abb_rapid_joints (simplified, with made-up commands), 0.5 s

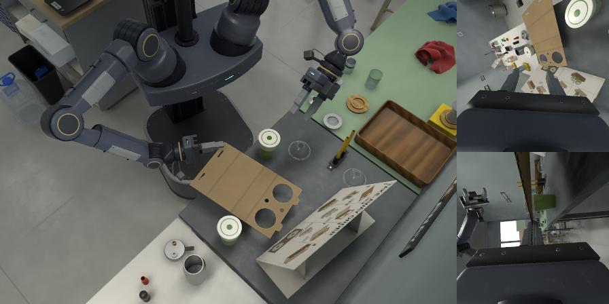R joints 61 77 26 111 52 47 -86, 381 -92 756, 33 94 0, 0 0 -100, 1. L joints -18 28 -26 98 53 55 138, 522 91 989, 24 -73 -63, 18 68 -71, 56. Torso joints 460. Base. Camera 981 -414 1911, -43 25 -87, 50 87 1
T_ROB_R: MoveAbsJ [61.1,77.0,25.9,111.5,51.8,46.5,-86.2], v10, fine, tool0;
T_ROB_R: g_MoveTo 0.6;
T_ROB_L: MoveAbsJ [-18.2,27.7,-26.1,98.1,52.7,55.4,137.9], v10, fine, tool0;
T_ROB_L: g_MoveTo 56.5;
Set_torso [460.4];
Set_base [0.0,0.0,0.0];

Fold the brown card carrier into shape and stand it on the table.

T_ROB_R: MoveAbsJ [64.1,68.6,36.8,124.2,62.8,37.9,-88.8], v200, fine, tool0;
T_ROB_R: g_MoveTo 0.0;
T_ROB_L: MoveAbsJ [-2.7,40.0,-17.0,95.2,75.6,63.5,125.3], v150, fine, tool0;
Set_base [0.1,0.1,0.0];
